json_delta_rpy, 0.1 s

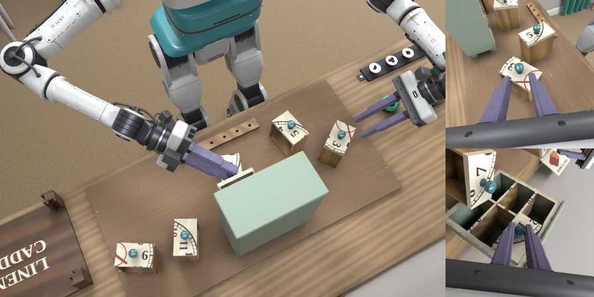R 561 -199 207, 69 65 -32, -1 45 89, 20. L 577 179 155, -16 -72 -67, -98 21 1, 35. Base. Camera 888 -368 1147, -38 18 -91, 44 90 -1

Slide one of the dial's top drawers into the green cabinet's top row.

{"right": {"position": {"x": 7.8, "y": 0.3, "z": 0.0}, "grip": 0.00}}
